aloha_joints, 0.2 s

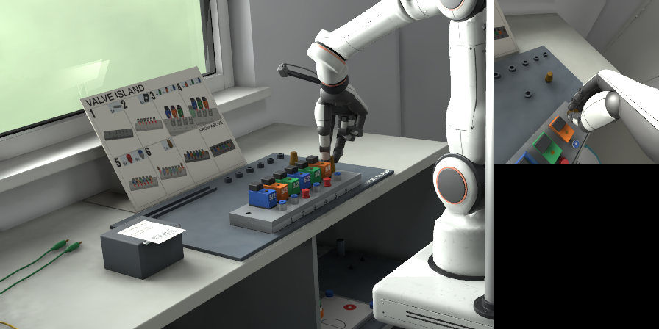R joints 15 -5 121 -45 56 63, 510 -184 78, 5 16 -98, 27 -95 -14, 5, tips 23 50 176, 33 71 176, 8 82 177, -14 61 80, -31 59 72. Torso joints 403. Base. Camera -564 1422 656, 61 -74 -29, -78 -62 -8
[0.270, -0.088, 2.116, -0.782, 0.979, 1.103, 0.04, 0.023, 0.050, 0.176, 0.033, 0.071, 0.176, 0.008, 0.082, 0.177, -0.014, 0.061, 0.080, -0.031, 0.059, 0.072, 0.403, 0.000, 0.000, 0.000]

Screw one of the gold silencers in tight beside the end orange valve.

[0.219, 0.053, 1.953, -0.889, 1.341, 1.328, 0.00, 0.024, 0.080, 0.164, 0.031, 0.063, 0.172, 0.008, 0.064, 0.169, -0.015, 0.062, 0.079, -0.030, 0.059, 0.072, 0.403, 0.000, 0.000, 0.000]
